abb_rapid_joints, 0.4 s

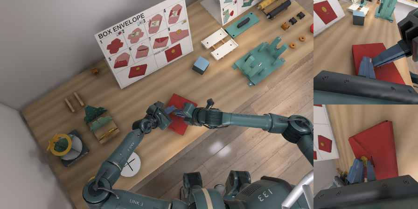R joints 65 -7 -89 75 -133 51 122, 450 240 866, 32 56 -76, -43 -63 -64, 8. L joints 55 76 -86 104 -51 18 -66, 472 267 863, 52 -63 -58, -78 -63 -1, 0. Torso joints 399. Base. Camera 180 345 1871, 30 -1 -96, -3 -100 0
T_ROB_R: MoveAbsJ [64.7,-7.2,-88.5,74.9,-133.4,51.2,122.2], vmax, fine, tool0;
T_ROB_R: g_MoveTo 8.0;
T_ROB_L: MoveAbsJ [54.9,75.9,-85.7,104.4,-50.6,18.2,-66.4], vmax, fine, tool0;
T_ROB_L: g_MoveTo 0.0;
Set_torso [398.9];
Set_base [0.0,0.0,0.0];

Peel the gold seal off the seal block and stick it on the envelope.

T_ROB_R: MoveAbsJ [64.5,-4.0,-88.5,80.4,-134.7,52.9,124.2], vmax, fine, tool0;
T_ROB_R: g_MoveTo 9.0;
T_ROB_L: MoveAbsJ [55.1,75.6,-86.2,104.1,-51.2,18.4,-65.8], vmax, fine, tool0;
T_ROB_L: g_MoveTo 0.3;
